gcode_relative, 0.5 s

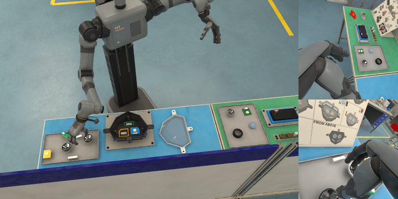R 489 -523 974, 2 0 -100, 27 -96 1, 58, tips 17 10 124, 27 83 125, 6 84 125, -13 40 66. L 452 371 1288, 56 -50 -66, -29 -87 41, 96, tips 17 13 122, 29 -106 123, 6 -107 125, -18 -107 121. Base. Camera 1273 -472 2322, -50 26 -82, 49 87 -2

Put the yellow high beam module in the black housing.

T1 G91 G1 X-26.8 Y-109.2 Z2.3 A0.2 B0.4 C-19.1 S57.8
